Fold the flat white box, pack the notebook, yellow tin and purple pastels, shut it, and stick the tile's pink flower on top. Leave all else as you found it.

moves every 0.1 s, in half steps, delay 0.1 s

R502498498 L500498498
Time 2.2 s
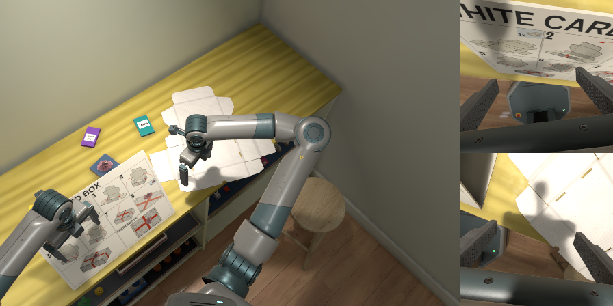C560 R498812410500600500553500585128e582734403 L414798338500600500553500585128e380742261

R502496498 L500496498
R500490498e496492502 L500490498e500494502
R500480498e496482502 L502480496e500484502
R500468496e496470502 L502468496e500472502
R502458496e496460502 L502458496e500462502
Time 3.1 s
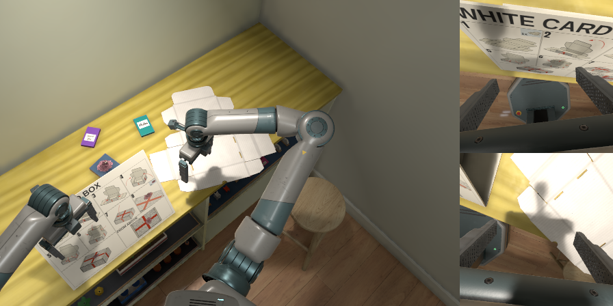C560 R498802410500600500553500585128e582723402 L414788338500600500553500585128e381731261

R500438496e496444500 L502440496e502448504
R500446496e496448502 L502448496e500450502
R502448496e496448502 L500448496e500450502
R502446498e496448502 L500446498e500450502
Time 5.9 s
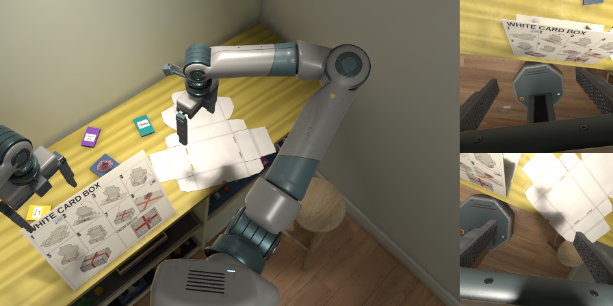C560 R498740411500600500553500585128e582662402 L414726338500600500553500585128e380669261

Le500490504
hold
hold
hold
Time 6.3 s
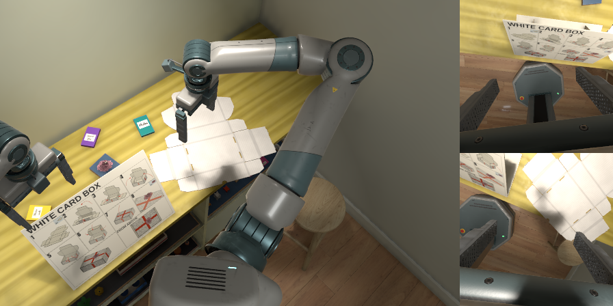C560 R498738411500600500553500585128e582660403 L414724339500600500553500585128e380668261

B501498498
B502492491
B505483481
B507473470
B510464461
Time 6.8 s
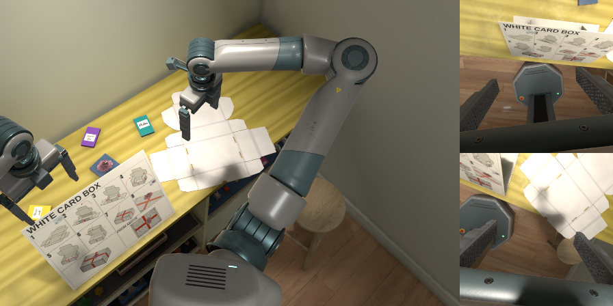C560 R504737414500600501556499583128e591660405 L417724345500600500556499583128e383668274

L507500507 B511456452
B513450444
R506498499 B513444437
B514440433
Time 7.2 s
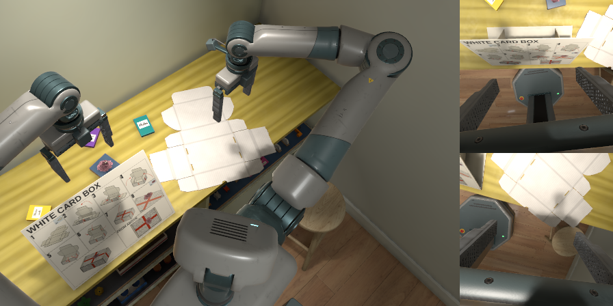C560 R533738434500600500567500574128e619660411 L437724378500600500567500574128e393668313

B514436429
B515435427
B515435427
B515436429
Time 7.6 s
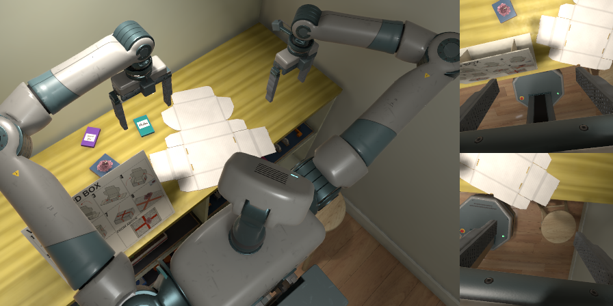C560 R578738452500600500581500559128e658660412 L473724416500600500581500559128e417668362

B514439432
B513443436
B512449442
B511455449
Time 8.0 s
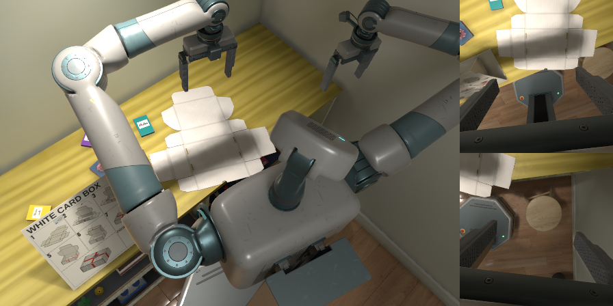C560 R622738460500600500590500543128e693660407 L513724445500600499590500543128e446668401

B510462458
B508471467
B506480478
L493498495 B503490488
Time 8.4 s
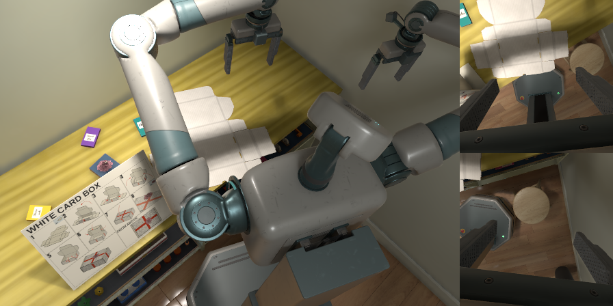C560 R650738461500600500595500532128e710660401 L539724458500600499595501532128e464668420

hold
hold
hold
hold
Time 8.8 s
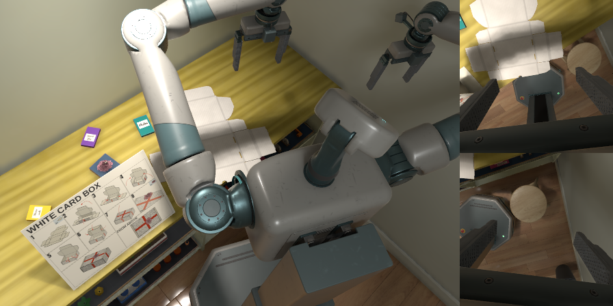C560 R651737460500600501595500531128e711660401 L540724459500600500595500531128e465668421

hold
hold
hold
hold
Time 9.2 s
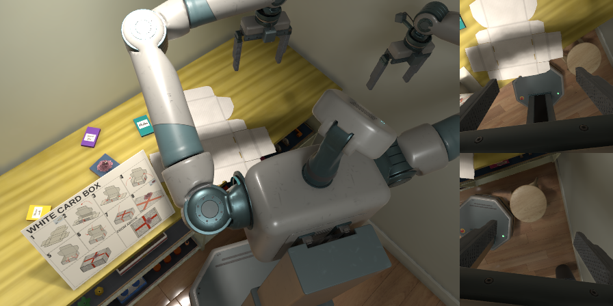C560 R653738461500600500595500531128e712660401 L542724460500600500595500531128e466668422

L494498494
E508501
E528505
E557510
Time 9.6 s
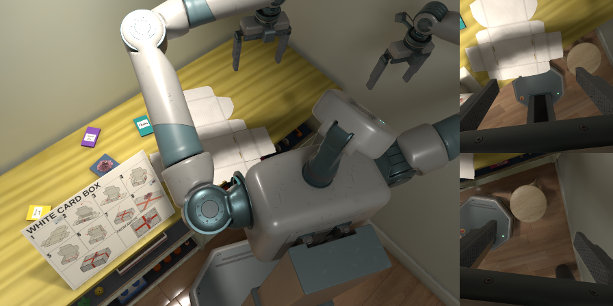C560 R652737461500600500595500531128e712660401 L541724459500600500595500531128e466668421

E590516
E620522
E644526
E659529
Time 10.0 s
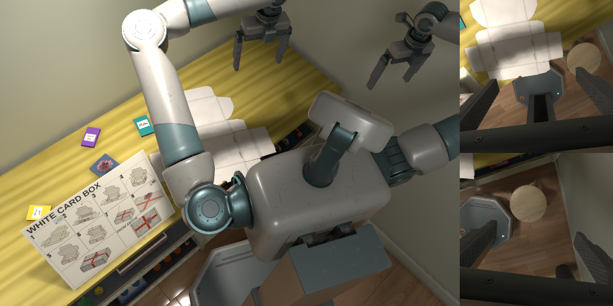C560 R652738461500600500595500531128e712660401 L541724460500600500595500531128e466668422

R499498496 E665529
E659528
E644526
E620522
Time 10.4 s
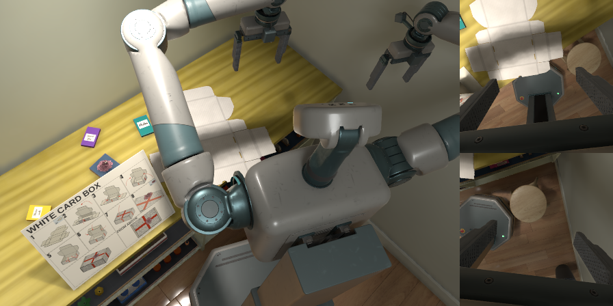C560 R652738461500600500595500531128e712660401 L541724460500600500595500531128e466668422

E589516
E554509
hold
hold
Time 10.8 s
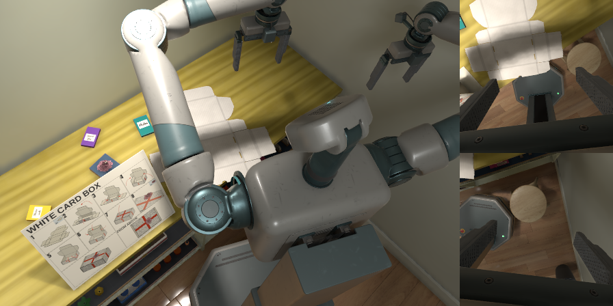C560 R652738461500600500595500531128e712660401 L541724459500600500595500531128e466668421

hold
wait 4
R500498497
R501502498500502503500
R502506501499504504500
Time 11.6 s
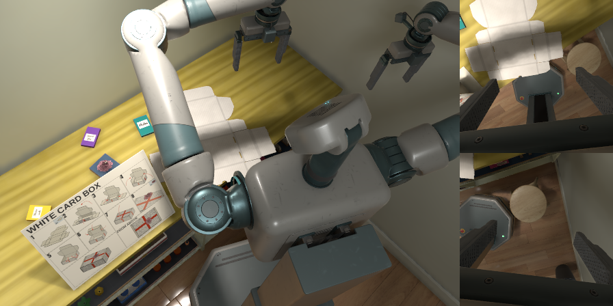C560 R652738461500600500595500531128e712660401 L541724460500600500595500531128e466668421

R505512504501508506500
R508518506499510507500 L500498497
R509524507500512510500
R510530510497514513500
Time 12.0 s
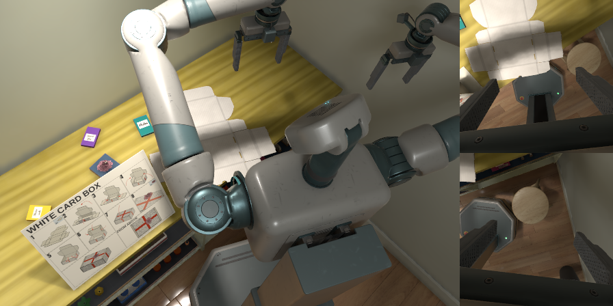C560 R653740462496600500596503527128e714665400 L541724460500600500595500531128e466668422

R510538513498516516500e523562503
R508546516498518516500e525570504
R506554518496518518500e525582507
R502562520495520519500e521590512
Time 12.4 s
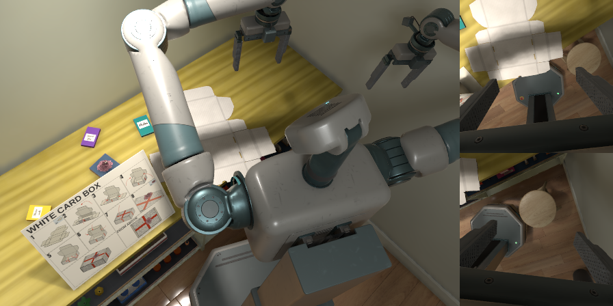C560 R655747465487599499598513518128e718675400 L541724460500600500595500531128e466668422

R496570522494520521500e518596516
R487580523492520519500e514608524
R476586524491518521500e508616532
R465594526490516520500e502622537
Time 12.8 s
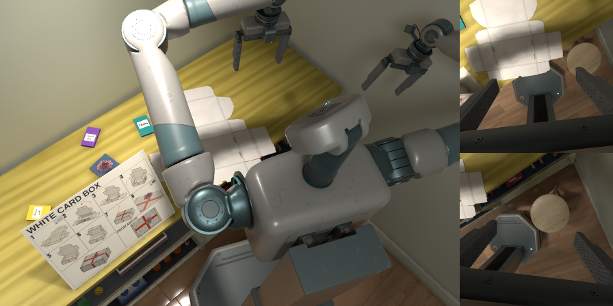C560 R654759469475597497597525506128e721691403 L541724460500600500595500531128e466668421

R452598526488516521500
R439604526487514520500e485626549
R426604526487512520500e471624559
R411604526486508517500e461622566
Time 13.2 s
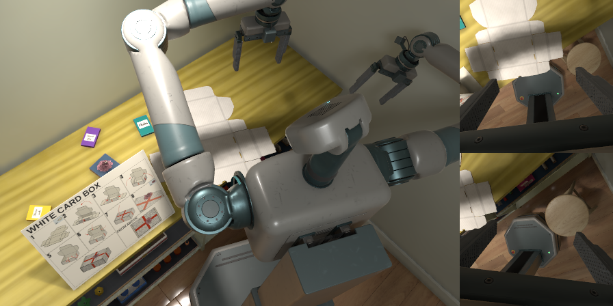C560 R646776474463593493593537495128e719711410 L541724460500600500595500531128e466668422

R396604525486504514500e448616576
R383600525486502512500e437610580
R370598523488498509500e425596589
R363592519488496506500e414588593
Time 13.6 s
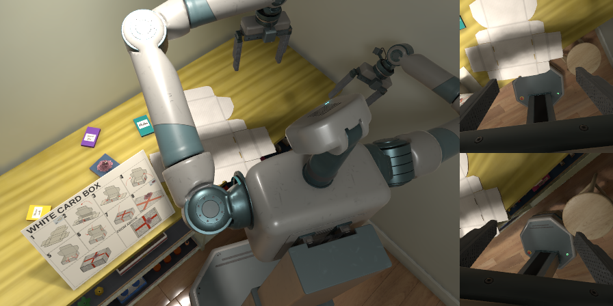C560 R630793479455588486589544490128e710729422 L541724460500600500595500531128e466668421

R355586516490492503500e405576595
R353576512490490500500e395564598
R350570509494488495500e388550598
R351562508496486492500e381536597
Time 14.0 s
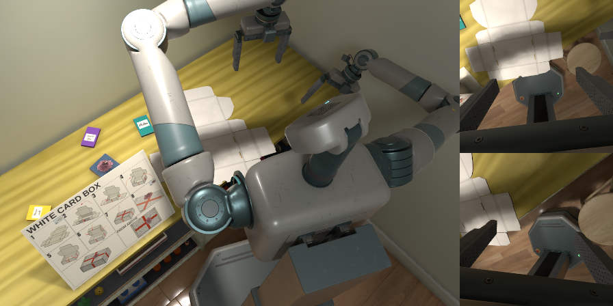C560 R606808482455586478589545491128e694740438 L541724460500600500595500531128e466668421

R355554506500484490500e376524593
R364546505503484490500e374510589
R371540506506482487500e373498584
R380532507508482483500e369488580
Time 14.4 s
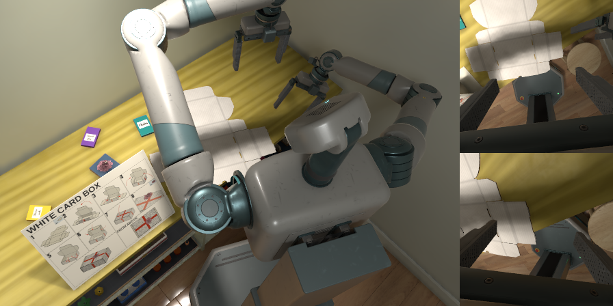C560 R582817483462588473592540498128e674743453 L541724460500600500595500531128e466668422

R390526510512482481500e372480572
R400520513515482481500e377470563
R414516516518484481500e380464556
R423510521518484481500e383458548
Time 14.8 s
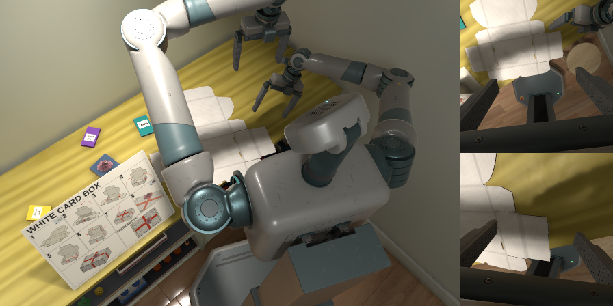C560 R564822486474593475595530510128e653739464 L541724460500600500595500531128e466668422

R431504522520486480500e388456542
R441500527520486480500e397456534
R448496528521488483500e404456529
R457492529520488485500e414458522
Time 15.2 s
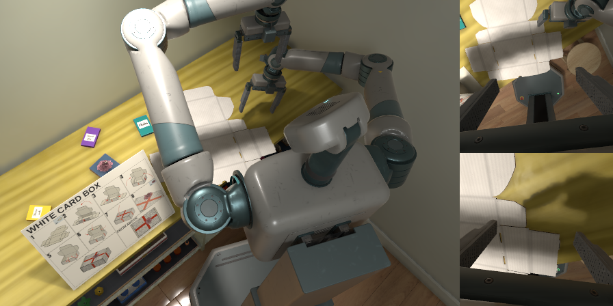C560 R553823490486598483596517521128e636731470 L541724460500600500595500531128e466668422

R462490529520490485500e421458517
R468488528518490486500e426462513
R473488525517492488500e437468509
R480488522513494490500e444474507
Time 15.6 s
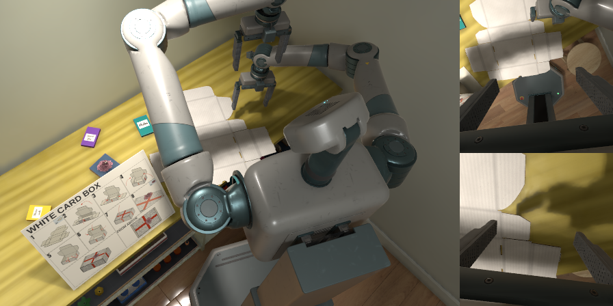C560 R547822495495600493596507528128e625724473 L541724460500600500595500531128e466668422

R484490518511496493500e459480503
R489492511508496493500
R494492508505498497500
hold
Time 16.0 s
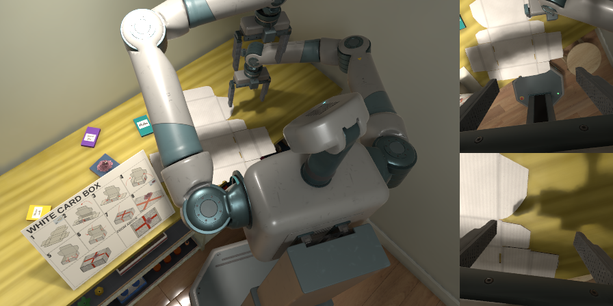C560 R544821498500600499595501531128e619721474 L541724460500600500595500531128e466668422

hold
R500498497
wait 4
R501496496
hold
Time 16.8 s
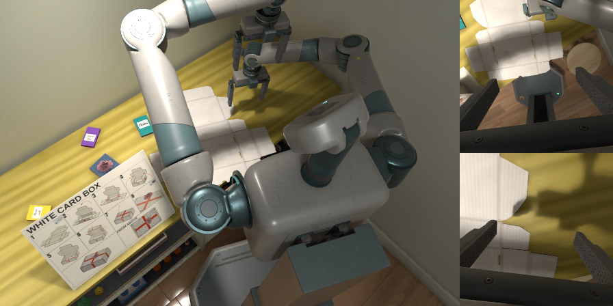C560 R544820498500600500595500531128e619721474 L541724460500600500595500531128e466668422

R501496496
hold
hold
R498502496500500500490 L481520498500500500493
R498506496500500500480 L463544502500500500481
